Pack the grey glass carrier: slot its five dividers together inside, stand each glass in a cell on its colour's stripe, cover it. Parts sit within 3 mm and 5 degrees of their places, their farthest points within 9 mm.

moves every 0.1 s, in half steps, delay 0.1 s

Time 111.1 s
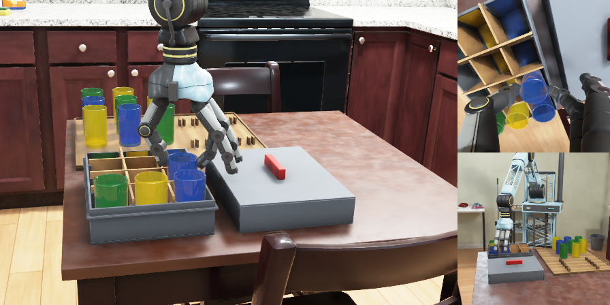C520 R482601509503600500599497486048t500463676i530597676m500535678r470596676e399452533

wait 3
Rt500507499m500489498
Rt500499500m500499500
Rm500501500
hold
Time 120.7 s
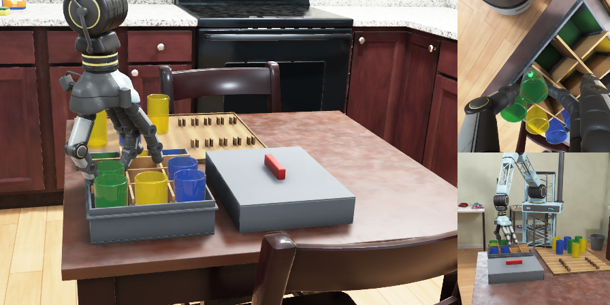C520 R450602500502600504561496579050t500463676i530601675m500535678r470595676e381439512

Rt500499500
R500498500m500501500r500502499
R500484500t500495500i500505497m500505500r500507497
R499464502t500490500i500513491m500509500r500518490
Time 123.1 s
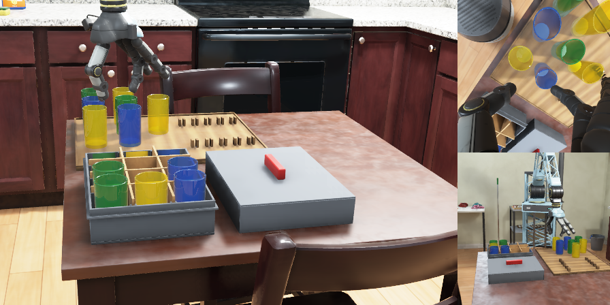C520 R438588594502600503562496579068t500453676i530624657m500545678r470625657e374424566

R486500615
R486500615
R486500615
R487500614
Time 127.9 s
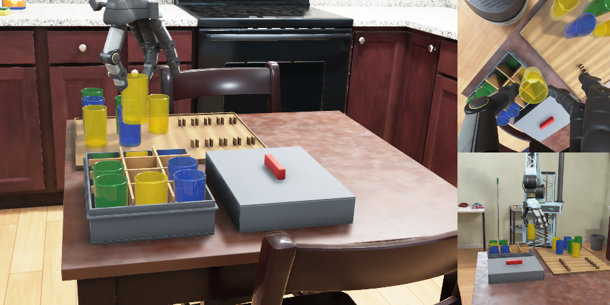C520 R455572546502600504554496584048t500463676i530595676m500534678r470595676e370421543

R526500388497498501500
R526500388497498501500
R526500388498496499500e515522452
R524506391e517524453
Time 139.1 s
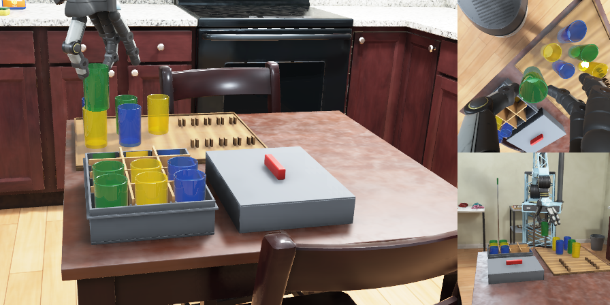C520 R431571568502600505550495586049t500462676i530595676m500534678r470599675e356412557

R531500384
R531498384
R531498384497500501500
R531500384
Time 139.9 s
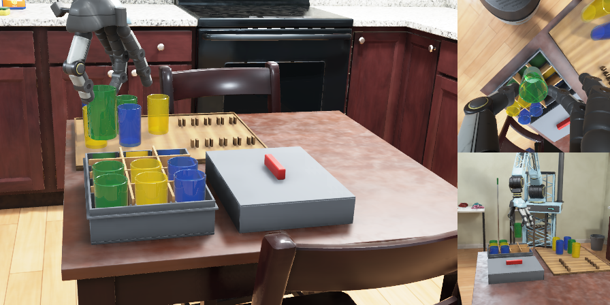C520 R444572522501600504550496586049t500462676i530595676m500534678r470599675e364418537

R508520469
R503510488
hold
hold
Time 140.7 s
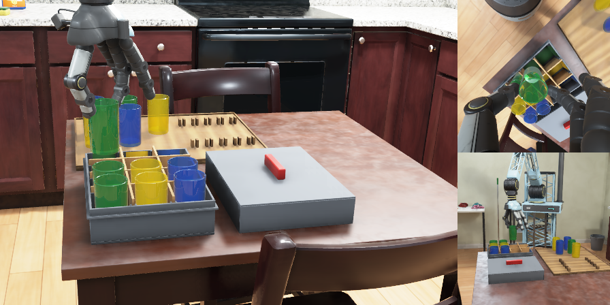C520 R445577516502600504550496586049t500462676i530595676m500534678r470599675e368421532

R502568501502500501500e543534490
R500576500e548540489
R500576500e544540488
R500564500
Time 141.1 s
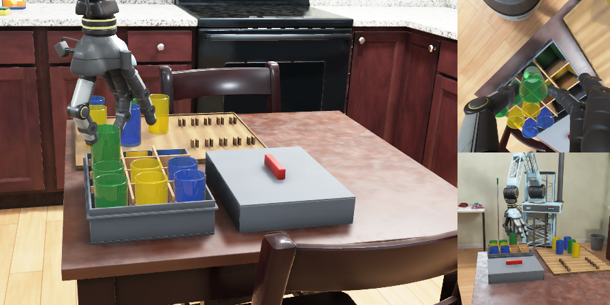C520 R446591516501600504550496586049t500462676i530595676m500534678r470599675e376428530

R499550502
R499532502
R497522501
R498510499
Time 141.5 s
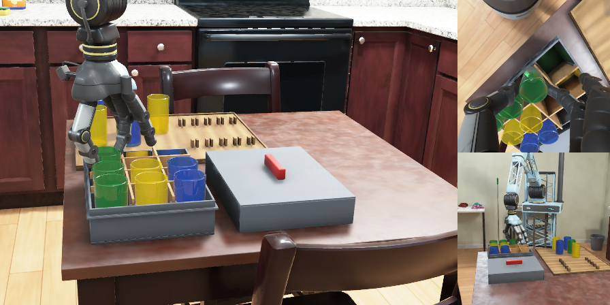C520 R446601517501600504550496586049t500462676i530595676m500534678r470599675e382434528

hold
R500502500
hold
hold
R500500500
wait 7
Rt500510498m500485497
R500502500t500503499m500496499
Rt500499500m500501500
hold
Rt500499500
R500498500t500499500m500501500
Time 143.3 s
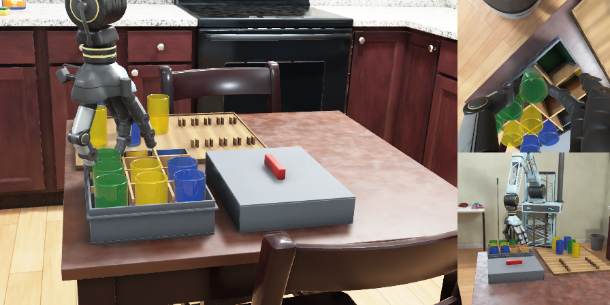C520 R445602516501600504550496586053t500461676i530595676m500536678r470599675e383435528

R500484500t500496500m500503500
R500468500t500492500i500511494m500508500r500510494
R498450506t500492500i500517491m500508500r500515491
R493442517t500496500i500517490m500505500r500519487
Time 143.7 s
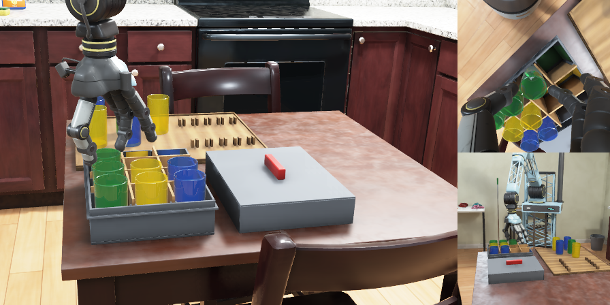C520 R446598517501600504550496586062t500456676i530600673m500541678r470604672e381433528

R487450544500498500500i500515490
R480464573i500513490r500510492
R476482594500496500500i500510492r500507494
R472494604500496500500i500506495
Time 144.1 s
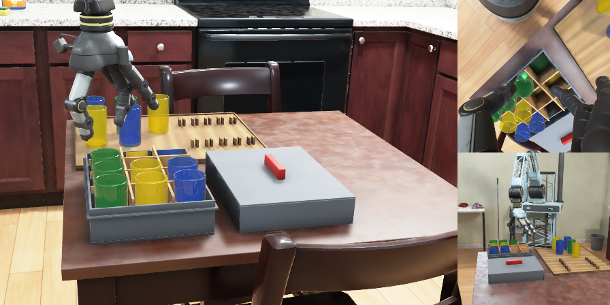C520 R443589527502600504550496587068t500453676i530620661m500544678r470622660e374426534

R470500607500496500500
R469500609500496500500i500502499r500503497
R469500609500496500500
R470500607500494500500
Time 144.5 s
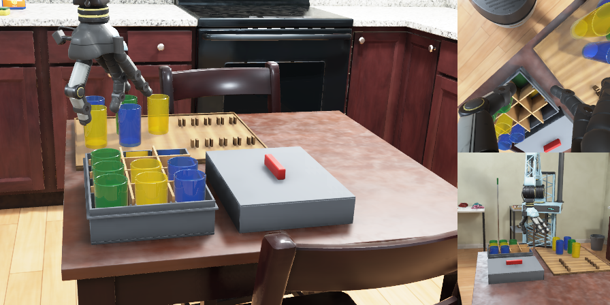C520 R436588549502600504547496588068t500453676i530625657m500544678r470622659e371422545

R471500608
R471498608502496501500e488492562
R469500609502496501500
R470500607500494500500
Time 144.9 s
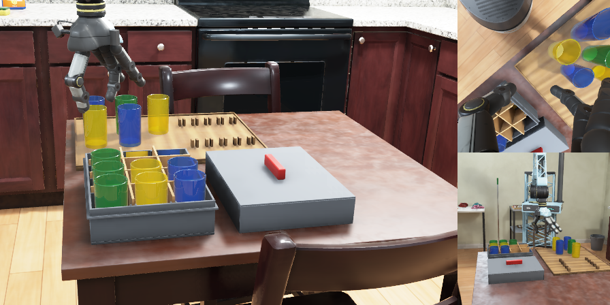C520 R430588571502600504544496590068t500453676i530625657m500544678r470622659e369420558

R471500608500494500500
R471500608
R470500607502496501500
R470500607500496500500
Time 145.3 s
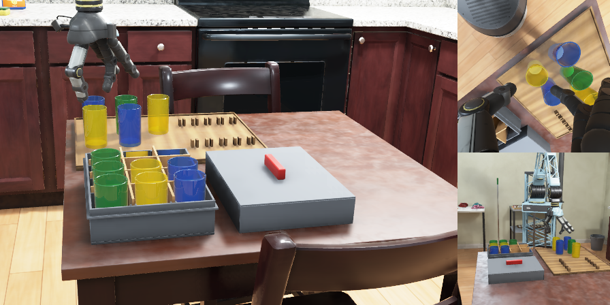C520 R424588593502600503542496591068t500453676i530625657m500544678r470622659e366419570

R471508601500496500500
R475518589
R483528558503498499500
R492530533
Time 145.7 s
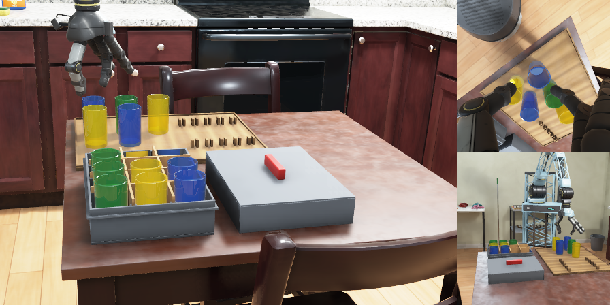C520 R418591612501600503539497592068t500453676i530625657m500544678r470622659e364421582

R497520512
hold
R501498498500500500500
hold
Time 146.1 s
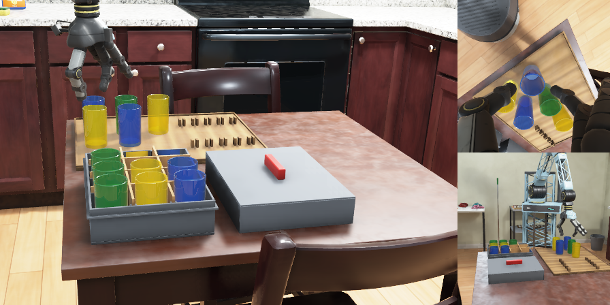C520 R418594615502600504539496592068t500453676i530625657m500544678r470622659e367423585

hold
R501516498t500503500m500496500r500503497
R499528497t500505500m500495500
R499534497m500495500
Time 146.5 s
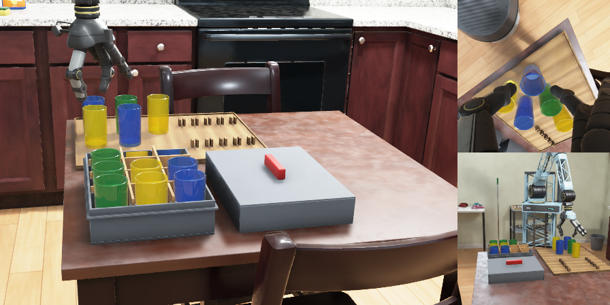C520 R418596614502600504539496592065t500454676i530625657m500542678r470622659e367424585

R498528499t500505500m500495500r500503497
R500516500t500505500m500495500
Rt500505500m500495500
Rt500505500m500501500
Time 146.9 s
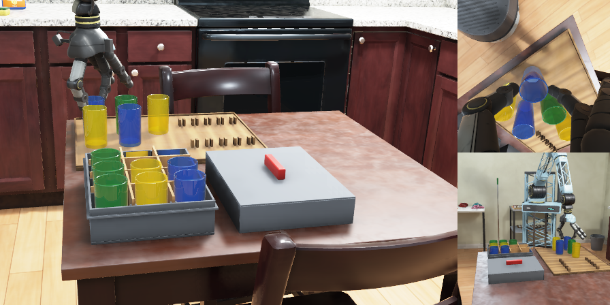C520 R418601614502600504539496592055t500459676i530625657m500537678r470621660e371427587

Rt500504499i500499501m500493498r500503498
Rt500508498i500495504m500484496r500499501
R500498500t500512497i500492507m500477494r500494505
R498482499i500493506r500492506
R498460499t500514497i500492506m500479495r500491507
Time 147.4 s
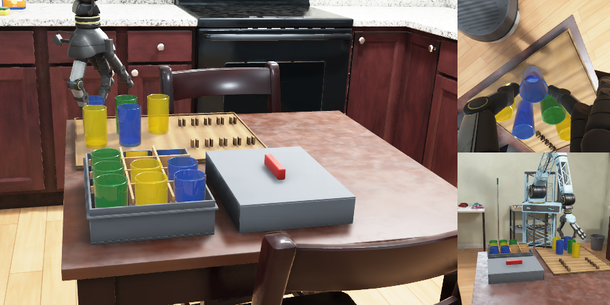C520 R418601614502600504539496592051t500461676i530620661m500535678r470620661e371427587

R498430499i500491506r500492505
R501408498i500493505r500492505e435450479
R503400495500504500500i500492505r500493505
R508408488500506500500i500492505r500492505
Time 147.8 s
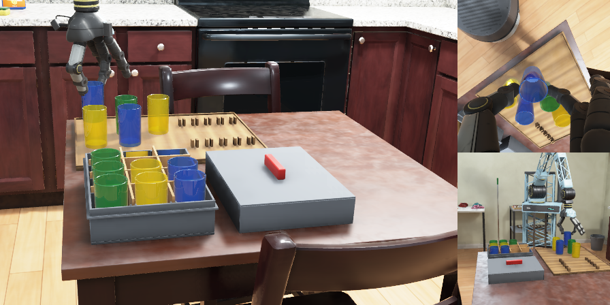C520 R418588614502600504539496592051t500461676i530610668m500535678r470609669e363420583

R524428463499508502500r500495503
R542446437499510502500i500495503r500499500
R555468417499512502500r500499500
R562484407500512500500
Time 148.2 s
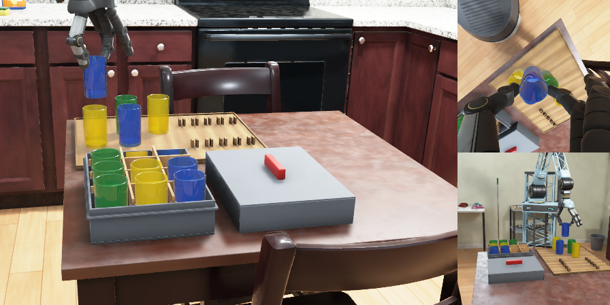C520 R422573607502600503544496590051t500461676i530603673m500535678r470602673e354413577

R565494402500512500500r500496502
R566500400500512500500
R565500402500512500500r500496502
R564500403500512500500
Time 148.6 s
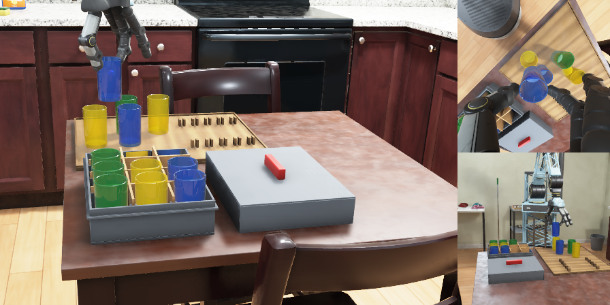C520 R435571588502600504551496586051t500461676i530601674m500535678r470600674e359415569

R564498403498514499500
R565500402498514499500
R567498403498512499500r500498500
R565500402500512500500
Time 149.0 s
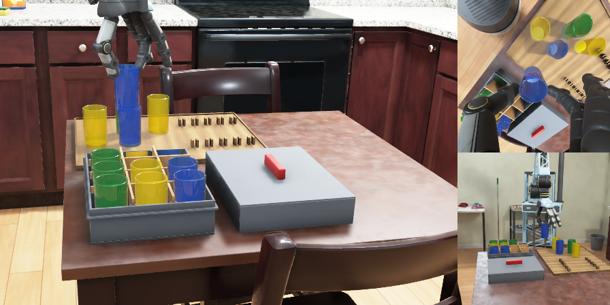C520 R449571569502600503559496581051t500461676i530601674m500535678r470597675e366418561

R565498402501512498500r500498501e538526468
R562500402501512498500e538528468
R564500403498512499500e539532466
R564500403498512499500e540536462
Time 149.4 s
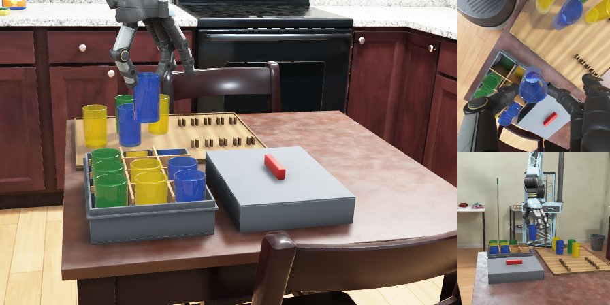C520 R462571549502600504566496575051t500461676i530601674m500535678r470595676e375424554

R562506407498510499500e541538463
R556512415498508499500
R541518438
R525522462
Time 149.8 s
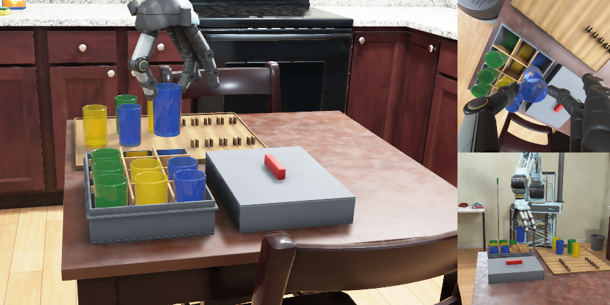C520 R475572530502600503571497571051t500461676i530601674m500535678r470595677e383432546

R510514485
hold
R499500502501500498500
hold
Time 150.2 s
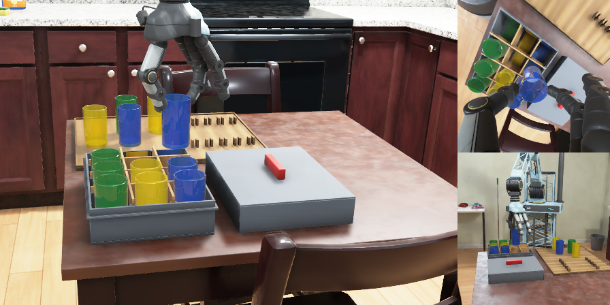C520 R478575525502600503571497570051t500461676i530601674m500535678r470595677e387435544

hold
R501514498
R502530497
R503554495
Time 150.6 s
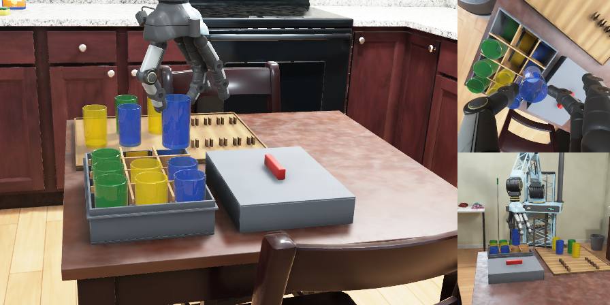C520 R478576525503600503571496570051t500461676i530601674m500535678r470595677e387435543

R504566498
R500578500
R499576502
R497566501
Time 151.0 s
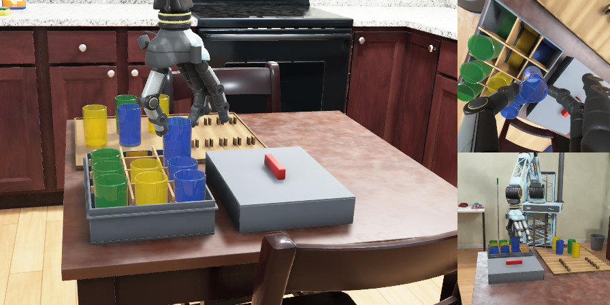C520 R479589524503600503571496570051t500461676i530601674m500535678r470595677e393442541

R499550502
R500534500
R500522500
hold
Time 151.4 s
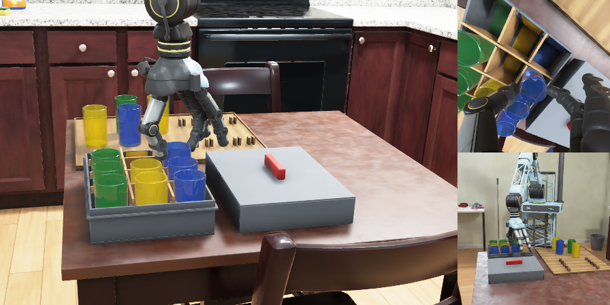C520 R479601525502600503571496570051t500461676i530601674m500535678r470595677e397448540

R500502500
hold
hold
R500500500
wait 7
Rm500480495
Rt500506499m500490498
Rt500499500m500500501
R498502499m500501500
hold
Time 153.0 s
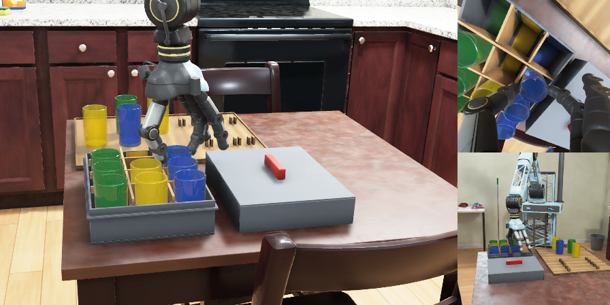C520 R479602525503600503571496570052t500461676i530601674m500536678r470595677e398449540

Rt500499500m500500499
R500498500t500498500m500501500
R500484500t500494500i500503498m500505500r500504498
R499466502t500493500i500513492m500508500r500517491
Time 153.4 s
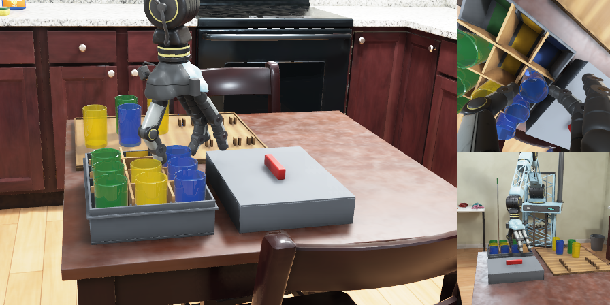C520 R479602525503600503571496570055t500459676i530601674m500538678r470595677e398449540

R498446506t500495500i500514491m500506500r500522486
R496440517i500513491m500503500r500520486
R492448545502498501500i500510492r500513490
R485466574i500510492r500509493
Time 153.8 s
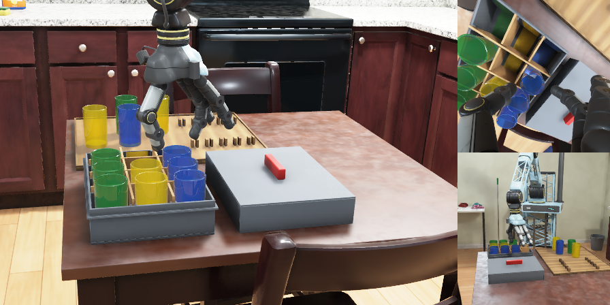C520 R478593526503600503571496570067t500454676i530614666m500544678r470615665e394443541

R480482595499496502500i500507494
R477494607499496502500i500504496r500503498
R476498612500496500500
R478500610500496500500i500504496r500501499
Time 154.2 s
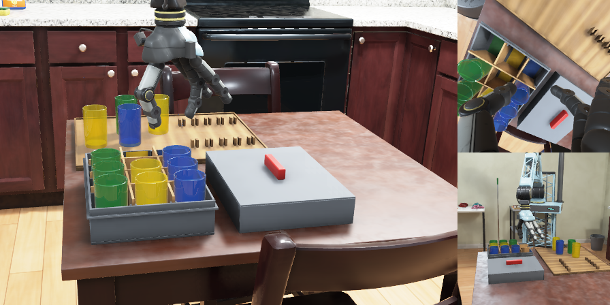C520 R475588543502600503570496572068t500453676i530622659m500544678r470624658e390438550

R478500610500494500500i500503497e487490563
R478500613500494500500i500503497
R476500612500496500500i500503497
R478500610500496500500i500503497
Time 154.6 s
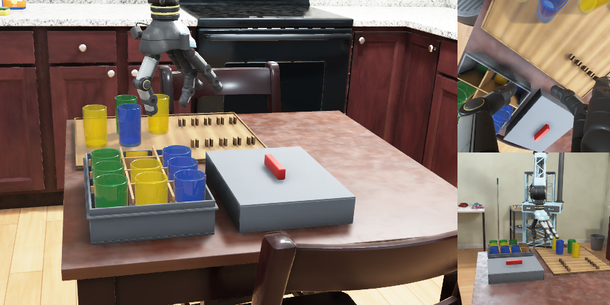C520 R470588566503600503567496574068t500453676i530619662m500544678r470625657e387435563

R476500609500496500500i500503497
R476500612502494501500i500506495
R478498610502494501500
R479500608500496500500i500507493
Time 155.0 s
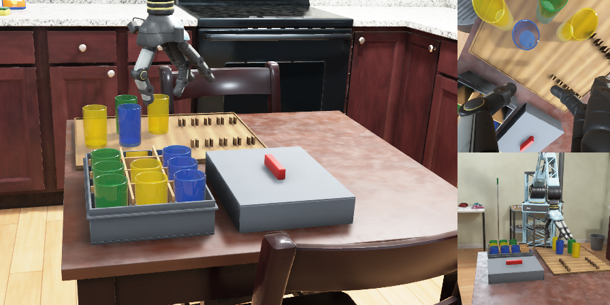C520 R465588588502600503565496576068t500453676i530618663m500544678r470625657e384434574

R476500612500496500500i500503497
R476502612500496500500i500502498
R479510601500496500500e490510558
R482520589i500504496e497516555
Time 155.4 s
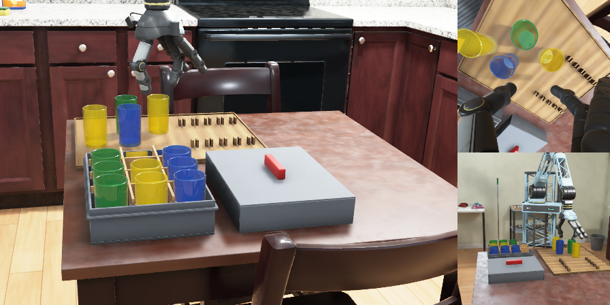C520 R460588611502600503562496578068t500453676i530622660m500544678r470625657e381435585

R488528562e503520538
R493530532e508518520
R497522508i500503497e508512506
Ri500503497e504504501
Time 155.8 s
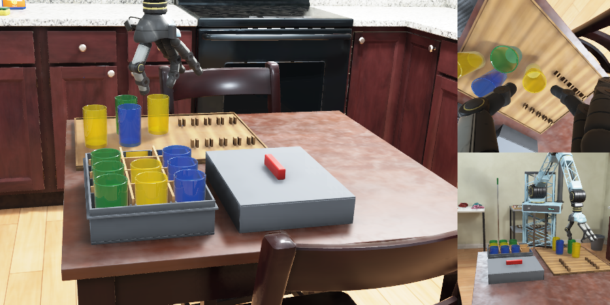C520 R457593624502600502562497579068t500453676i530622660m500544678r470625657e381439594

hold
hold
Ri500503497
R500502500t500502500i500504496m500498500
R500514500t500505500i500504496m500495500
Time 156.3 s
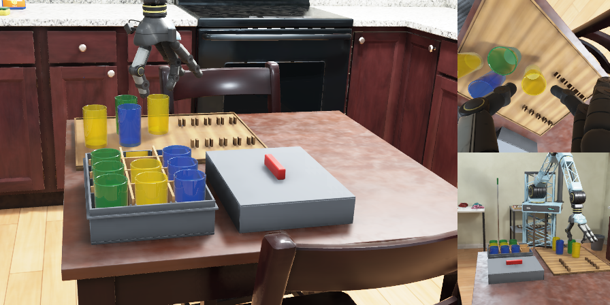C520 R457594624502600503562496579068t500453676i530621661m500544678r470625657e382439594

R501528503
R502534501t500505500m500495500
R500530500t500505500m500495500
R500516500501498498500t500505500m500495500
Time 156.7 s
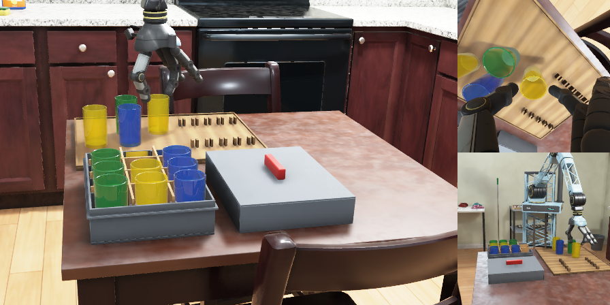C520 R457599625502600503562497579059t500458676i530620661m500540678r470625657e384442595

Rt500505500m500495500
Rt500505500m500495500
Rt500502500m500496499r500499501
Rt500507499i500502498m500488497r500494505
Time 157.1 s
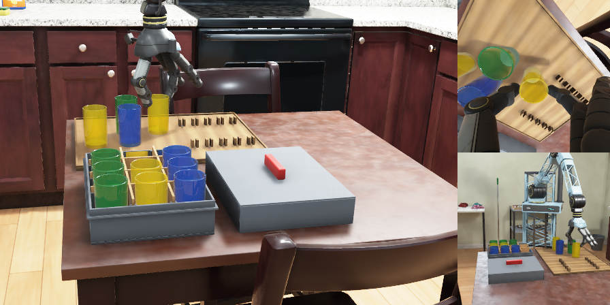C520 R457601625503600503561496579051t500462676i530620661m500536679r470625657e385443595

R498498499t500512497i500498502m500480494r500493506
R498482499t500513497i500494504m500479494r500492506
R500462500t500515496i500493505m500479494r500492506
R500432500i500493505r500492506
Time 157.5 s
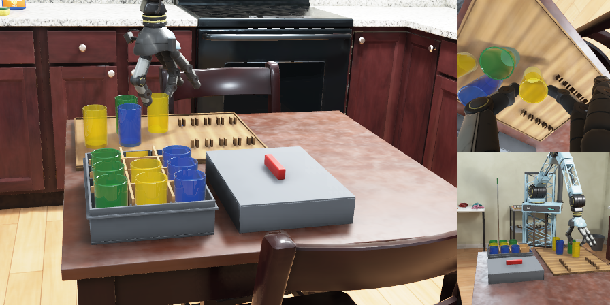C520 R457599625503600503561496579049t500462676i530615665m500534678r470617663e384443595

R499412497i500492505r500492505
R499402494i500492505r500492505
R500406486i500493504r500492505
R502424461499498502500i500493504r500492505e468462472
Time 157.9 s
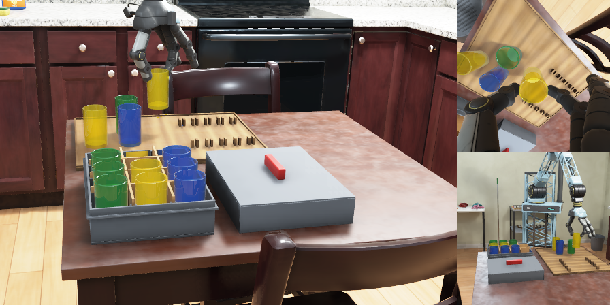C520 R457582624503600503561495579048t500463676i530606671m500534678r470607670e377434592

R502444432499496502500r500492505e477468463
R502468406i500496502r500493504e487474451
R504482392500496500500e494478443
R504494385500496500500i500497501r500498501e501484443
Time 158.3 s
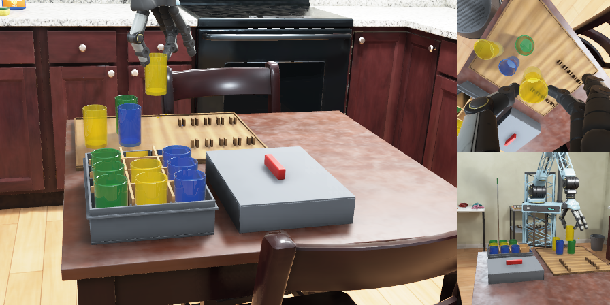C520 R458572610503600503559496580048t500463676i530599675m500534678r470598675e372427584

R504496385500496500500e501488443
R502500384499496502500i500497501r500499500e503492445
R504500385499496502500e504494447
R504500385500496500500e504494447
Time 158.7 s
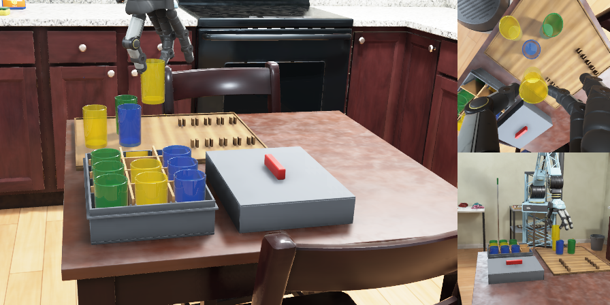C520 R459571586502600503557496582048t500463676i530596676m500534678r470596676e372424572

R504498385500496500500i500499500r500498500
R504498385500496500500
R504498385497496501500
R504500385497496501500
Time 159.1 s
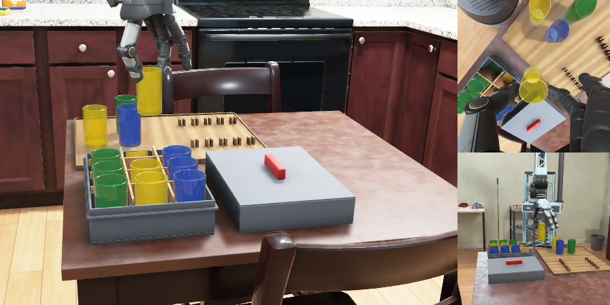C520 R460571563502600504554496584048t500463676i530595676m500534678r470594676e373423561

R504500385500496500500
R505500383500496500500
R504500385
R502504391498498499500
